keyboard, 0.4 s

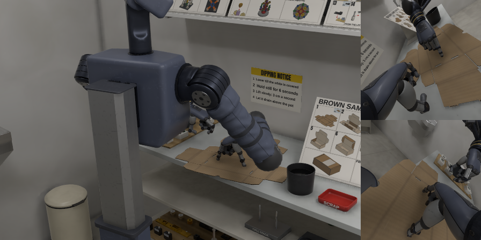R 167 866 1778, 0 100 1, -83 -1 55, 74, tips 15 -14 122, 15 105 124, 6 44 74, -10 40 66, -21 39 60. L 60 813 1947, 8 100 -3, -93 8 36, 30, tips 16 -16 107, 16 -79 107, 6 -44 75, -10 -40 66, -22 -39 60. Base. Camera 878, -2 36 93, 100 4 0

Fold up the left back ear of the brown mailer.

R> d4 r16 s2 x8 thumb 0 2 0 index 0 1 0 L> d9 f4 s4
